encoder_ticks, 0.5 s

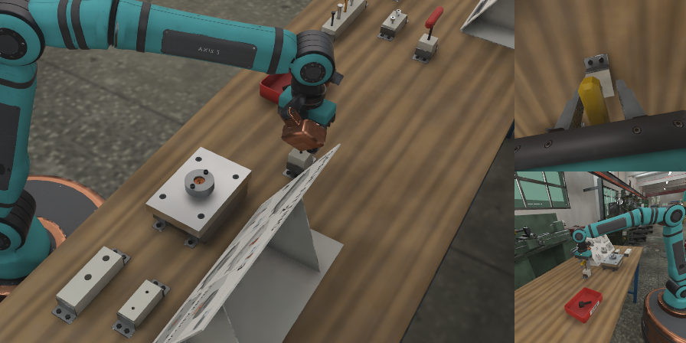R joints -54 13 88 0 79 121, 491 587 73, 0 0 -100, 92 39 0, 46. Camera 1228 -81 1041, -55 41 -73, 58 82 2
1435,2195,3048,2046,2946,3423,46

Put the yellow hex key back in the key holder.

1435,2183,2977,2046,3029,3423,46
